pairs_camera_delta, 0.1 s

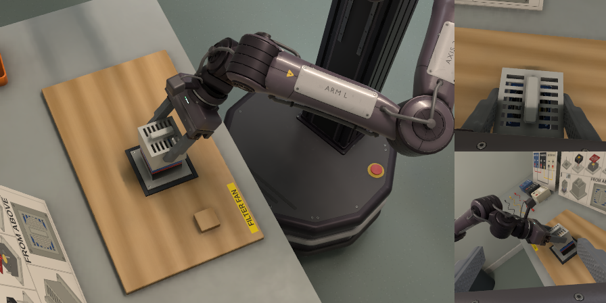R -131 -381 1308, 18 96 -20, -93 24 27, 110. L -118 -22 1377, -61 61 51, -43 -79 45, 67. Base. Camera 1276, 7 -51 -86

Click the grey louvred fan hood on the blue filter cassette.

R: position x=+1 y=+0 z=+0 | L: position x=-3 y=+3 z=+3 rotation rx=-0.1 ry=-0.1 rz=+0.1 grip=-10 | base forward=+0 left=+0 turn_left=+0.0
